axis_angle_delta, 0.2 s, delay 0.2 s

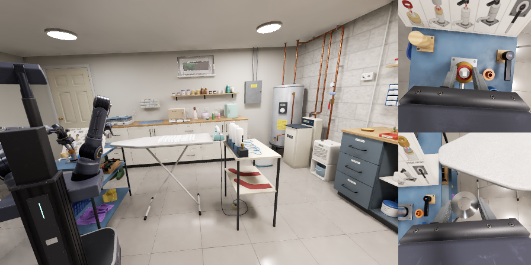R 460 -281 235, 49 -17 -86, -33 -94 0, 57. L 571 50 127, 38 -15 -91, -37 -93 0, 34. Base. Camera -1174 -454 543, 88 -41 -23, -43 -90 -5

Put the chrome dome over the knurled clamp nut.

right position: 0.0 0.0 0.0; gripper: 5.2
left position: 0.0 0.0 -0.1; rotation: 0.45 0.87 -0.20 0.1; gripper: 5.2
base: 0.0 0.0 0.0
